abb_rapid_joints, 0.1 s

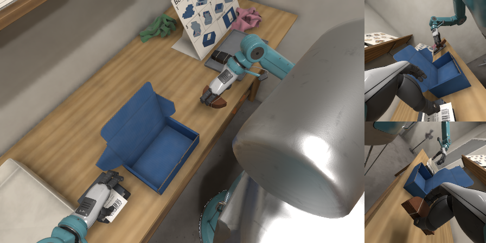R joints 7 43 10 137 77 -85 -42, 365 -235 977, 29 5 -96, 24 96 12, 42, tips 15 18 124, 21 75 125, 4 76 125. L joints 135 74 -146 118 -29 29 104, 416 224 1007, 12 -32 -94, -31 88 -35, 73, tips 15 -3 124, 21 -91 125, 4 -91 125. Torso joints 315. Base. Camera 145 181 1628, 34 -36 -87, -81 -58 -8
T_ROB_R: MoveAbsJ [6.6,42.8,9.6,137.3,77.2,-85.0,-42.4], vmax, fine, tool0;
T_ROB_R: g_MoveTo 42.2;
T_ROB_R: Set_thumb [15.5,18.0,124.3];
T_ROB_R: Set_index [20.7,74.8,125.0];
T_ROB_R: Set_middle [4.2,75.6,125.1];
T_ROB_L: MoveAbsJ [135.0,74.0,-146.4,118.2,-29.1,29.5,104.0], vmax, fine, tool0;
T_ROB_L: g_MoveTo 72.9;
T_ROB_L: Set_thumb [14.8,-2.9,124.3];
T_ROB_L: Set_index [20.7,-90.5,125.2];
T_ROB_L: Set_middle [4.0,-91.1,125.5];
Set_torso [315.4];
Set_base [0.0,0.0,0.0];

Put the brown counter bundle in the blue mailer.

T_ROB_R: MoveAbsJ [16.2,40.0,-3.7,136.9,76.0,-86.0,-41.9], vmax, fine, tool0;
T_ROB_R: g_MoveTo 27.2;
T_ROB_R: Set_thumb [18.2,49.9,115.3];
T_ROB_R: Set_index [20.1,53.5,119.5];
T_ROB_R: Set_middle [4.6,64.7,122.5];
T_ROB_L: MoveAbsJ [135.2,74.2,-146.4,118.2,-29.2,29.6,104.1], vmax, fine, tool0;
T_ROB_L: g_MoveTo 72.7;
T_ROB_L: Set_thumb [14.6,-3.3,124.2];
T_ROB_L: Set_index [21.1,-90.0,125.3];
T_ROB_L: Set_middle [4.0,-91.2,125.5];
Set_base [-0.1,0.0,0.0];
